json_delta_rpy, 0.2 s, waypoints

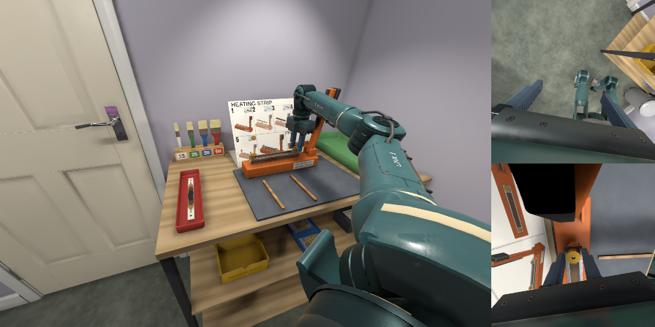R 426 -647 104, 0 0 -100, -97 25 0, 31. L 309 279 220, 0 0 -100, 0 -100 0, 110. Base. Head -42 29. Camera 96 -61 384, 65 -58 -49, -67 -74 0

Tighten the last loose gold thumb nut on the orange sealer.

{"right": {"position": {"x": -0.4, "y": 0.4, "z": -0.6}, "rotation": {"roll": 0.0, "pitch": 0.0, "yaw": 29.8}}, "left": {"position": {"x": -0.1, "y": 0.0, "z": 0.0}}, "base": {"forward": 0.1, "left": -0.2, "turn_left": 0.0}}
